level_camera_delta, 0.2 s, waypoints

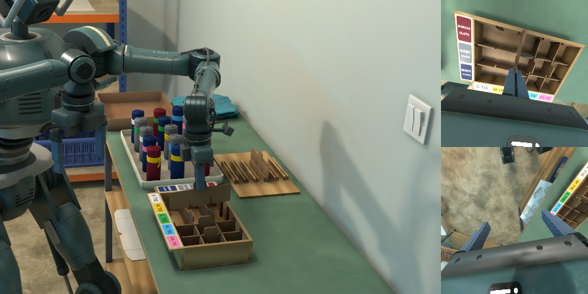R -269 631 1341, 0 100 0, 59 0 81, 110. L -6 783 1548, 8 100 2, 28 -1 -96, 2. Base. Camera 921, 2 40 92, 100 -6 0

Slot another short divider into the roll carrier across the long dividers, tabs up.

L499506499500500500498 B500500500
